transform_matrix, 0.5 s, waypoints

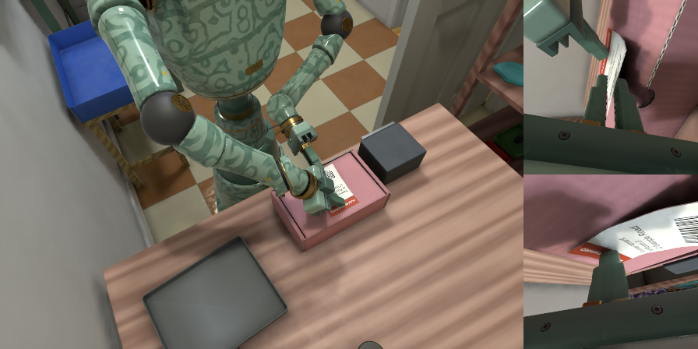R 530 -61 100, 41 53 -74, -79 62 0, 0. L 426 -32 111, 94 -21 -29, -28 6 -96, 10. Base. Camera 766 -428 930, -45 28 -85, 65 76 -9
right matrix: -0.461 -0.785 0.413 0.530 -0.582 0.619 0.527 -0.061 -0.670 0.003 -0.743 0.100; gripper: 0.000
left matrix: -0.215 -0.282 0.935 0.426 -0.977 0.064 -0.205 -0.032 -0.002 -0.957 -0.289 0.111; gripper: 0.010
base: 0.000 0.000 0.000

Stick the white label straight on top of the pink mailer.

right matrix: -0.467 -0.785 0.407 0.508 -0.586 0.619 0.523 -0.055 -0.662 0.005 -0.749 0.109
left matrix: -0.214 -0.283 0.935 0.403 -0.977 0.066 -0.204 0.020 -0.004 -0.957 -0.291 0.129
